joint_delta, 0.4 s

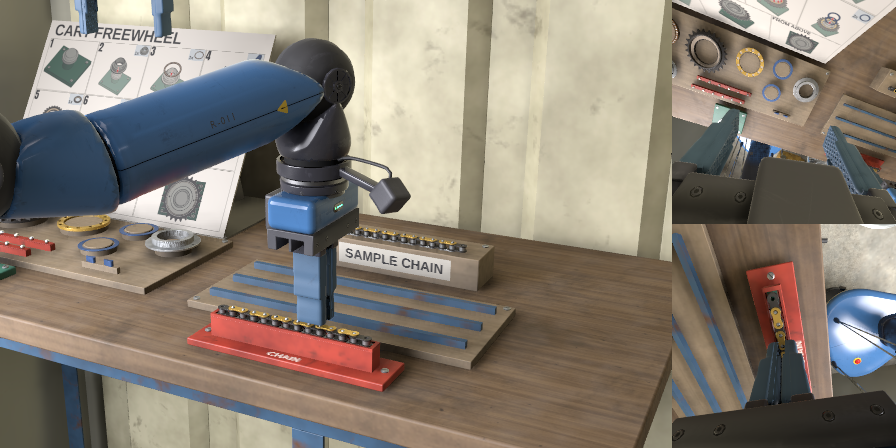R joints 35 -3 105 0 -101 -115, 355 -407 60, 0 0 -100, -99 17 -1, 6. L joints -28 50 65 0 -115 28, 616 -67 294, 0 0 -100, 0 -100 0, 94. Torso joints 805. Base. Camera -434 -676 420, 91 29 -31, 30 -95 0

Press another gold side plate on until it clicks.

R516507474499519484502 L500500500500501500500 B500500500
